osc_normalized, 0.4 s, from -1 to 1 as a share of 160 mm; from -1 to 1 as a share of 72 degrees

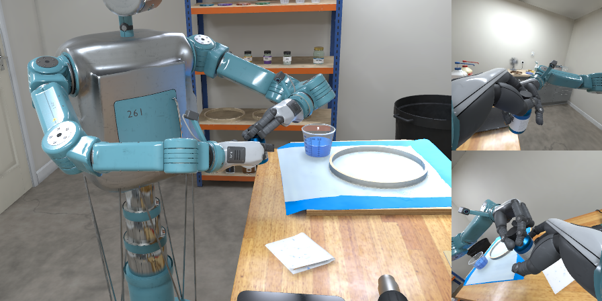R 537 52 257, -56 74 -36, 79 61 2, 33, tips 15 12 125, 21 79 125, 5 41 64. L 534 39 294, -38 -74 -56, -73 61 -30, 0, tips 25 -40 122, 17 -53 122, 6 -46 68. Camera 1312 -589 660, -75 54 -37, 60 80 -4

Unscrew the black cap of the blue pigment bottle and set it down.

[0.015, 0.021, 0.000, 0.024, -0.036, -0.003, 0.36, 0.000, 0.000, 0.000, 0.000, 0.003, -0.006, 0.000, -0.014, 0.002, 0.000, 0.000, 0.000, 0.000, 0.000, 0.000, 1.00, 0.000, 0.000, 0.000, 0.000, 0.000, 0.000, 0.000, 0.000, 0.000]
